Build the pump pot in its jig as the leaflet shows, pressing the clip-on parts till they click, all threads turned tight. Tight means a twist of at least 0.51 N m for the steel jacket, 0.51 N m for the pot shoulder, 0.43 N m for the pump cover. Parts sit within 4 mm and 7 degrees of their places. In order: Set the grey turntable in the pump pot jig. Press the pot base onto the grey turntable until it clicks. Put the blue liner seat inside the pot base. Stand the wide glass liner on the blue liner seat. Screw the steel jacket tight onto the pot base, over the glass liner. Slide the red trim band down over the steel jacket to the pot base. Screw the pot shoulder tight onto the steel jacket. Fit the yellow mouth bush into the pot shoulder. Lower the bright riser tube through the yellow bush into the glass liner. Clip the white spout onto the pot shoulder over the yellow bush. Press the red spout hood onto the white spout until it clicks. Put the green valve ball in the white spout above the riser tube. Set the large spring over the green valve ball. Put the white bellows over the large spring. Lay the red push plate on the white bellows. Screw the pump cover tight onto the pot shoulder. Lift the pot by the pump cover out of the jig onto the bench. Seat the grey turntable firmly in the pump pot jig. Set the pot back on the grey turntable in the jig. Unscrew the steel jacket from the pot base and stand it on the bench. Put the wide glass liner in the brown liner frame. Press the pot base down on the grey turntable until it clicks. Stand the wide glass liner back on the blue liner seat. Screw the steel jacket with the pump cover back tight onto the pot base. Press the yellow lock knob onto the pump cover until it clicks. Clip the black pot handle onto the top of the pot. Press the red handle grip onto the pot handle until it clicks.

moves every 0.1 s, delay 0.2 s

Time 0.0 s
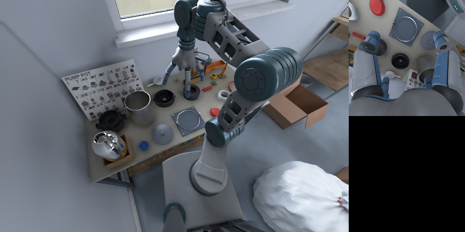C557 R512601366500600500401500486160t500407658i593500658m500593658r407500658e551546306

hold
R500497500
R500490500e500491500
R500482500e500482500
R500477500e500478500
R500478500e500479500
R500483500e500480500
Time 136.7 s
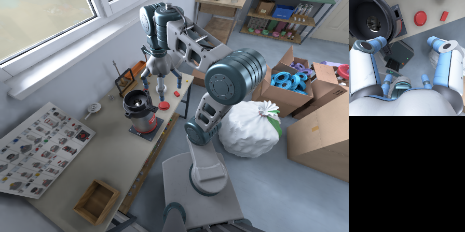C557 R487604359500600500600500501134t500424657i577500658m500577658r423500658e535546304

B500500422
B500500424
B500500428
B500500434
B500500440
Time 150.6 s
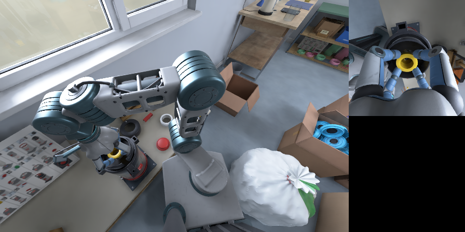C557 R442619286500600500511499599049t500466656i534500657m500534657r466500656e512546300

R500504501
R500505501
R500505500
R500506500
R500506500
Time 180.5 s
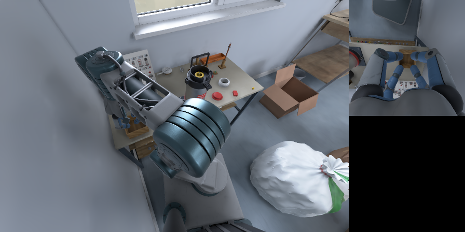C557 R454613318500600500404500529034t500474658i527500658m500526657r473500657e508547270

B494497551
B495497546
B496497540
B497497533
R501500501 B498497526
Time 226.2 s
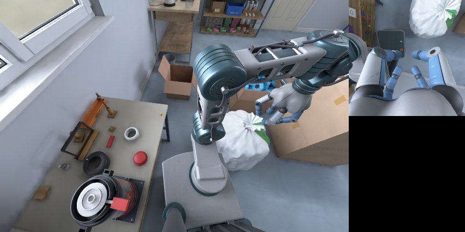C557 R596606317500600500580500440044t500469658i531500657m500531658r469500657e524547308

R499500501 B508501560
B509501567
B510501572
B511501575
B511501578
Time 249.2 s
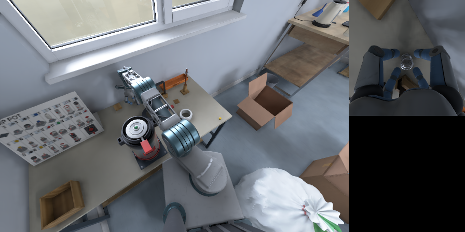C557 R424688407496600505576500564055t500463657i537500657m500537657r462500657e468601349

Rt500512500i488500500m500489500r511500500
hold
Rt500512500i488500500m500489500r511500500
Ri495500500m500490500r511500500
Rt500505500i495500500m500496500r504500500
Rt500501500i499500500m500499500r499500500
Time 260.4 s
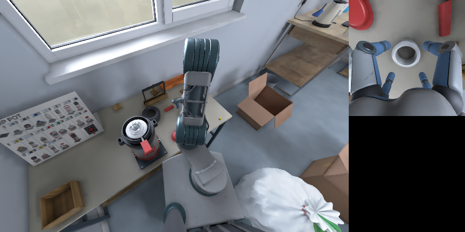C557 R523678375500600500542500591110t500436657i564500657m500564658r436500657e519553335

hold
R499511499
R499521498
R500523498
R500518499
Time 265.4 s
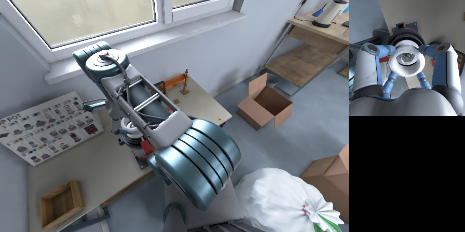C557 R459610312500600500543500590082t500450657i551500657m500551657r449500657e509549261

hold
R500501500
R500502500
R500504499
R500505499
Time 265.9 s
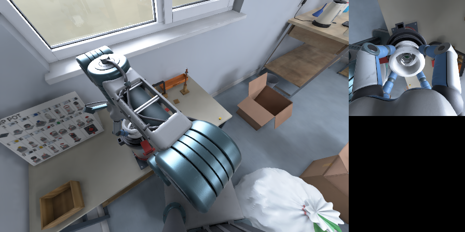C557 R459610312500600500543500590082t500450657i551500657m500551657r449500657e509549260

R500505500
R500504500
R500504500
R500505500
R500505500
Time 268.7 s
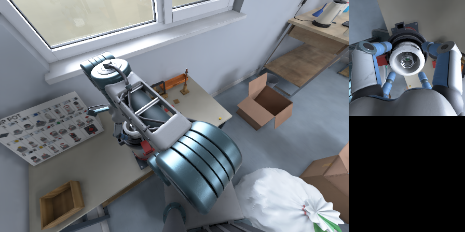C557 R459611312500600500542500591104t500438657i561500657m500561657r439500657e509549260

R500489501
hold
hold
R511494505t500503500i497500500m500497500r503500500
R523489512500501500500t500506500i495500500m500495500r505500500
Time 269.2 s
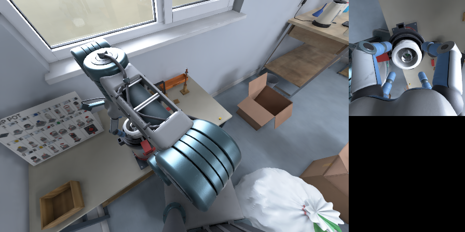C557 R459606312500600500542500591104t500438657i561500657m500561657r439500657e509549261

R536494519500503500500i495500500m500495500r505500500
R544503524500504500500t500505500i495500500m500495500r505500500e499506493
R549509526500505500500t500505500i495500500m500495500r505500500e488505491
R550512527500506500500i495500500m500495500r505500500e482504496
R550514526500507500500i496500500m500496500r504500500e481504502
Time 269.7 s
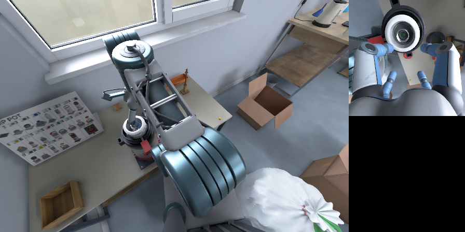C557 R478605322500600501547500588091t500445657i556500657m500555657r445500657e509551258

R550515526499507500500t500507500i488500499m500488499r512500499e484502511
R548520524500507500500t500503500i495500500m500495500r505500500e491501516
R541528521500507500500t500500501i501500500m500501500r499500500e497500517
R526541514501507499500e500499513
R510552506500506499500
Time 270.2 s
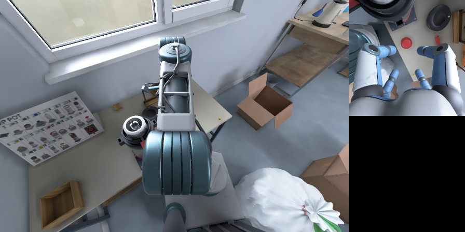C557 R503617336499600500558501582078t500451657i547500657m500547657r453500657e501552264

R501557500501506499500t500499500e497493511
R500558500501507499500e492488518
R500559499501507499500e491487528
R499559499501506499500e494490536
R500557498501506499500e498495541
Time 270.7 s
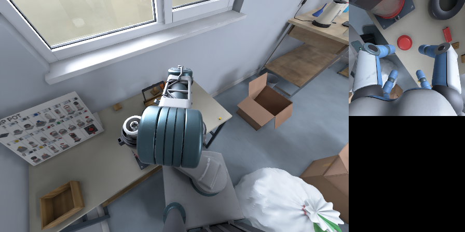C557 R506646337499600499568501574084t500448658i552500657m500552657r448500657e499547275

R501555497501505499500e501502543
R501549494501504499500e502507538
R502542492e503511531
R502532493e503511523
R501523496501500500500e502509515
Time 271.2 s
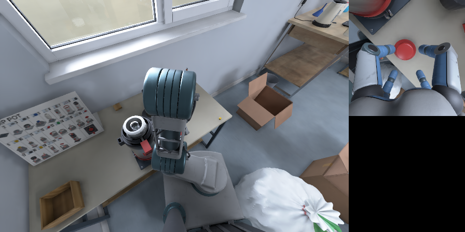C557 R506674335500600499574501568084t500448658i552500657m500552657r448500657e500549297

R500512498e501505507
R500504499e500502502
Re499500500
hold
R500502500
R500510499e501506507
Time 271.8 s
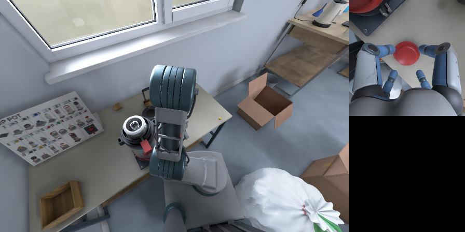C557 R506680334500600500574500568084t500448658i552500657m500552657r448500657e501551301

R500519499
R500521499
R500517500
R501510500
hold
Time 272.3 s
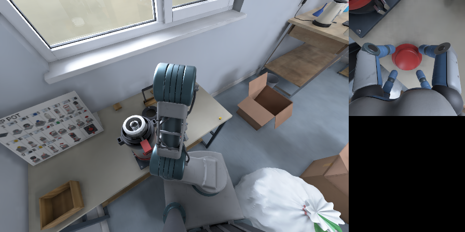C557 R506688334500600500573501568084t500448658i552500657m500552657r448500657e502555309

hold
hold
Rt500512499i488500500m500488500r512500500
Rt500512499
Rt500512500i488500500m500488500r512500500
Rt500501500i498500500m500498500r502500500
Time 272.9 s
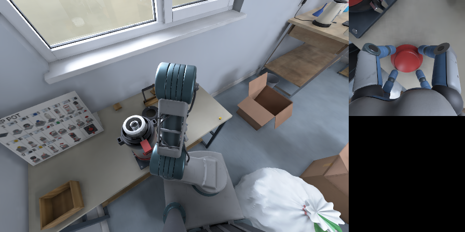C557 R506689334500600500574500568069t500457657i544500657m500544657r456500657e502556310

Rt500505499i493500498m500492498r508500498
Rt500510497i484500495m500483495r516500495
Rt500514496i479500493m500478493r521500493
hold
Rt500513496
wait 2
R500486500e497492481
R499471501e493487461
R499458502e492487451
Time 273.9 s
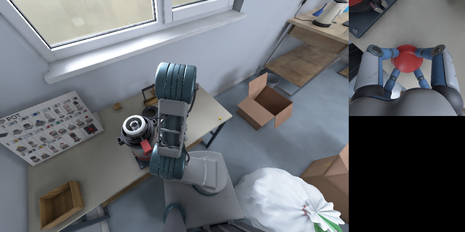C557 R506688333500600500574501568061t500461657i540500657m500541657r460500657e502554307

R499452504e492485452
R499448506e493487458
R498449507
R498448504
R499447502
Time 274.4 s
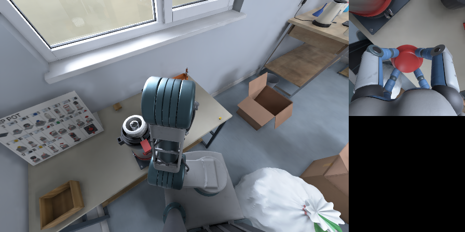C557 R506664336500600500574500568061t500461657i540500657m500541657r460500657e498548283

R500447501
R498448502
R486455508
R473462515499499500500
R464469521499497500500
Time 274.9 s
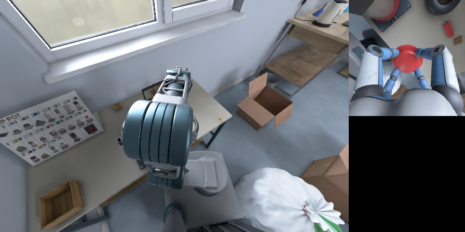C557 R504636337500600501574500568061t500461657i540500657m500541657r460500657e495546270

R460475523500494500500
R458478523500492500500
R456478520500491500500
R456476512500490501500
R457474502500490501500
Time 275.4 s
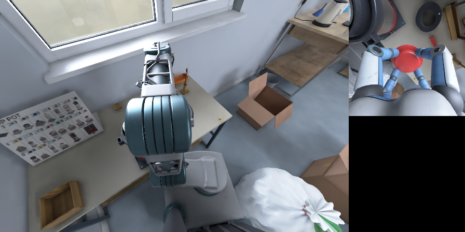C557 R484621348501600500567499574061t500461657i540500657m500541657r460500657e494546278

R463473486500491501500
R470474472500491501500
R479476461500490501500
R486478455500490500500
R490481452500491500500
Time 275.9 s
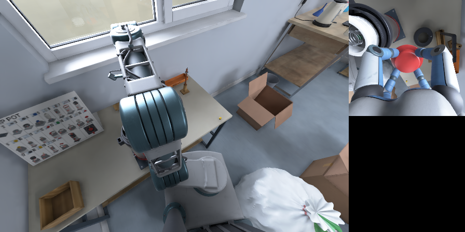C557 R465607342500600500553500585061t500461657i540500657m500541657r460500657e493546273

R492485452499492500500
R493492456499493500500
R494497463499495500500
R497499478
hold
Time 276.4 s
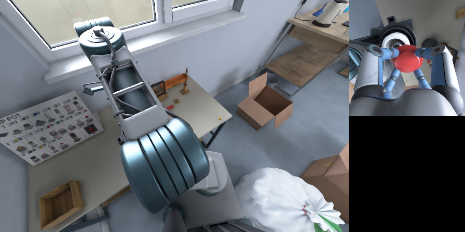C557 R460599318499600501540500592061t500461657i540500657m500541657r460500657e499546256

Re505501505
Re508502508
R500502500
R499509495e507502501
R499514493500499500500e509501501
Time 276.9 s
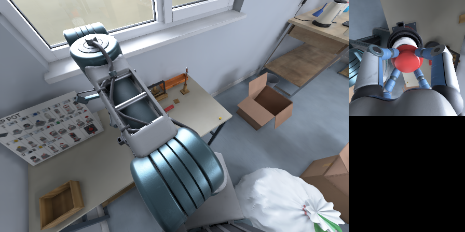C557 R459599314500600500539500592061t500461657i540500657m500541657r460500657e502547257

R500509496
hold
hold
R500500500
R500501500e504501503
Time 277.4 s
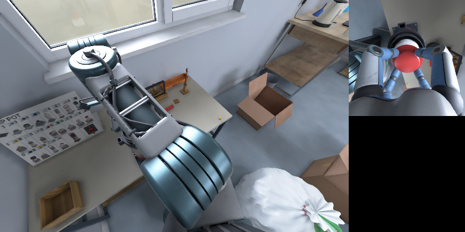C557 R459603312500600500538500592061t500461657i540500657m500541657r460500657e505547257

R500503499e506502504
R500504499e503501501
R500503500e498500497
R501503500
R500504500
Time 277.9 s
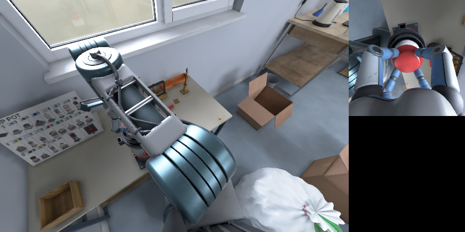C557 R459605312500600500538500592061t500461657i540500657m500541657r460500657e506548258

R500504501
R500504501
R501505500
R501504500
R500502500
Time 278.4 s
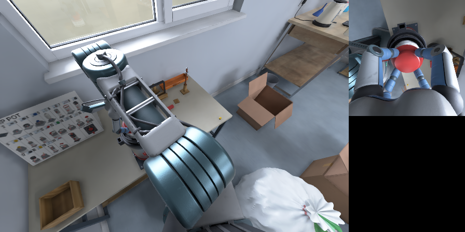C557 R459608312500600500538500592061t500461657i540500657m500541657r460500657e505548257

R500500500
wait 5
Rt500507498i489500497m500488497r511500497
Rt500501500i499500500m500499500r501500500
Rt500498500i502500500m500502500r498500500
R500500500t500496500i504500500m500504500r496500500
Rt500490500i509500500m500509500r491500500
Rt500489500i510500500m500510500r490500500
Rt500493500i507500500m500507500r493500500
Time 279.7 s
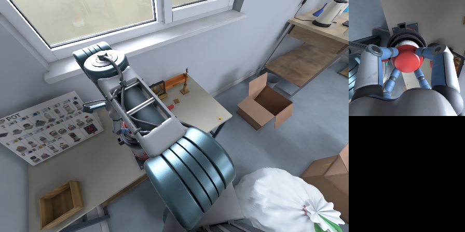C557 R459608312500600500538500592070t500456657i545500657m500545657r456500657e505548257

Rm500503500
R500496500
R500489500
R500484500
R500484500
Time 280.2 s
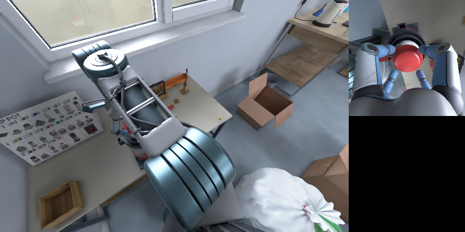C557 R459605312500600500538500592084t500449657i551500657m500551657r449500657e505548257

R501489500
R501495500
hold
hold
R500488505500499500500t500495500i505500500m500505500r494500500
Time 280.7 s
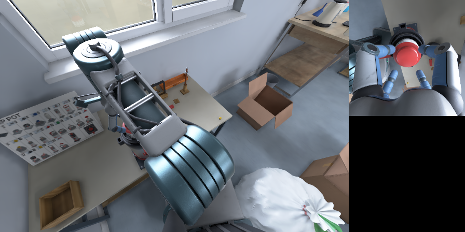C557 R459600312500600500538500592084t500449657i551500657m500551657r449500657e505548258

R500477512500497500500t500483500i517500500m500517500r483500500
R500479528500491500500t500472500i528500500m500528500r471500500
R500487542500484500500t500472500i529500500m500529500r471500500
R500497552499478500500t500482500i520500500r480500500
R500506554500474500500
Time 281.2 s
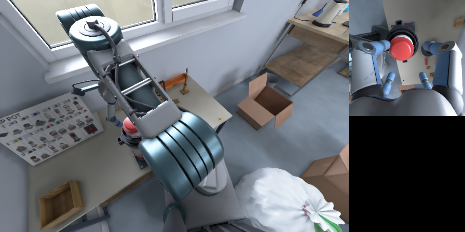C557 R459592323500600500526500597132t500423657i574500658m500575658r425500658e501546268

R500514554501473500500
R500518552501473500500
R500525549500472500500
R500532545501472500500e491503533
R500539539501472501500e492504527
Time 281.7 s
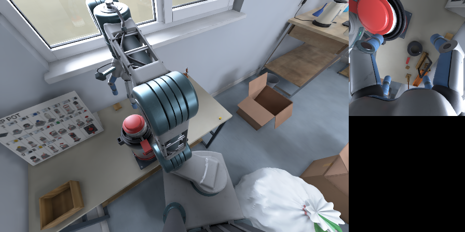C557 R459600351501600499476501597150t500415657i585500657m500584658r415500658e496546290

R500543532501472501500e494504525
R500548527501473501500
R500551522501473500500
R500552517501472500500
R500553514501472500500
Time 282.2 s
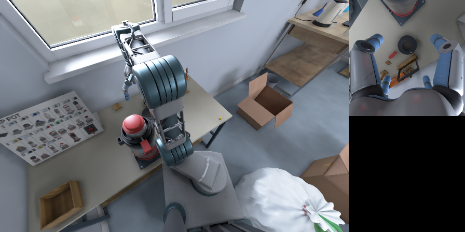C557 R459624368500600499431501572150t500415657i585500657m500585658r415500658e492549305

R500554510501473501500
R500555507501473501500
R500554505501475500500
R500552504501478500500
R500546502501484500500
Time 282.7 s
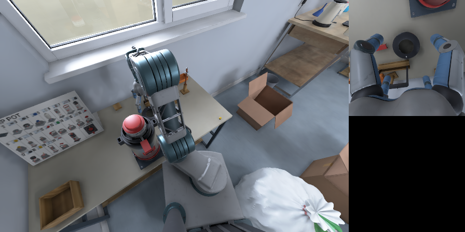C557 R459653373500600499404500529150t500415657i585500657m500585658r415500658e488553318

R500539500501491501500
R500530499501496501500
R500522500
R500512499500500500500
hold
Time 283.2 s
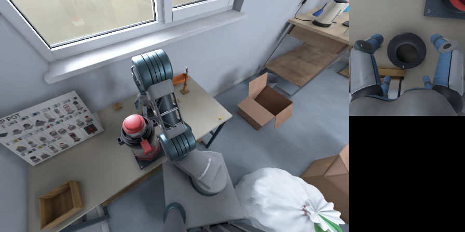C557 R459672374500600500401500513150t500415657i585500657m500585658r415500658e485559327

hold
hold
R501510500
R502521499
R502527499
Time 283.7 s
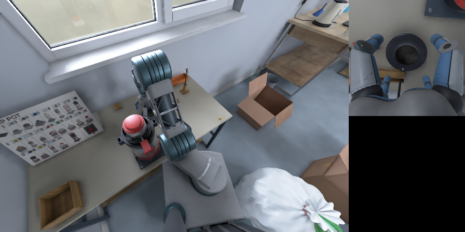C557 R459674374500600500401500513150t500415657i585500657m500585658r415500658e484560328

R501526500
R500522500e492512508
R500517500
R500509499
hold
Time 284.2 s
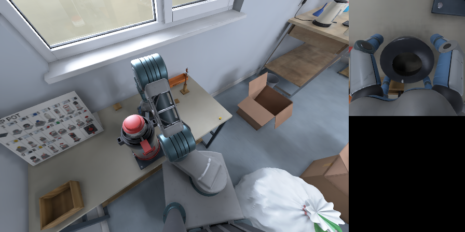C557 R459687374500600500401500513150t500415657i585500657m500585658r415500658e481566333

hold
hold
hold
hold
hold
Rt500512500i488500500m500489500r512500500
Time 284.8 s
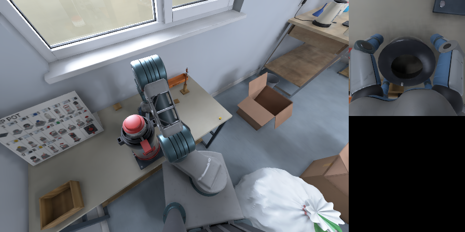C557 R459688374500600500401500513150t500415657i585500657m500585658r415500658e480566334

Rm500488500
Rt500512500i488500500m500489500r511500500
Ri490500500m500489500r511500500
Rt500501500i495500500m500496500r499500500
Rt500509501i487500501m500488501r513500501
Rt500519500i473500500m500474500r527500500
Rt500527499i461500497m500461497r541500497
Rm500461497
hold
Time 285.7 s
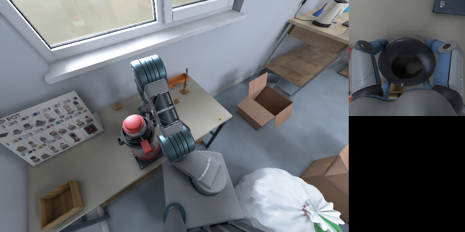C557 R459688374500600500401500513123t500430657i571500658m500572658r428500658e480566334

hold
R500485500
R500470500500499500500
R500457499500495500500
R500450499500492500500
R500446499500488500500
R500445498500484499500
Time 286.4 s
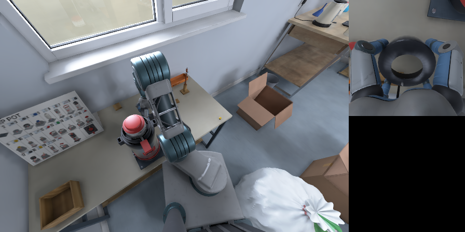C557 R459671373500600500400500507123t500430657i571500658m500572658r428500658e485558325

R500446496499482499500
R500446495499482500500
R500446494499482500500
R500446493500481500500e510493479
R500447491500481500500
